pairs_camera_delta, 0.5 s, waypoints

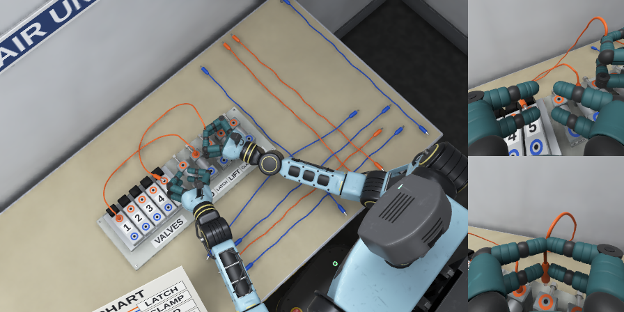R -92 -72 1689, -90 -41 18, 44 -85 27, 0, tips 19 -5 107, 19 6 109, -19 9 107, -19 -10 107. L -144 45 1651, -44 -70 56, 90 -31 32, 14, tips 19 15 109, 19 -15 109, -19 -15 109, -19 14 109. Base. Camera 1703, -4 -33 -94

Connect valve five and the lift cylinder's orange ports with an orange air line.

R: position x=-1 y=-1 z=-2 rotation rx=+0.1 ry=+0.0 rz=+0.1 thumb thumb_x=+0 thumb_y=+11 thumb_z=-10 index index_x=+0 index_y=-18 index_z=-18 middle middle_x=+0 middle_y=-16 middle_z=-15 ring ring_x=+0 ring_y=+17 ring_z=-15 | L: position x=+46 y=+27 z=-33 rotation rx=-31.6 ry=+5.7 rz=+22.3 grip=-1 thumb thumb_x=+0 thumb_y=+0 thumb_z=+0 index index_x=+0 index_y=+0 index_z=+0 middle middle_x=+0 middle_y=+0 middle_z=-1 ring ring_x=+0 ring_y=+0 ring_z=+0 | base forward=+0 left=+0 turn_left=+0.0
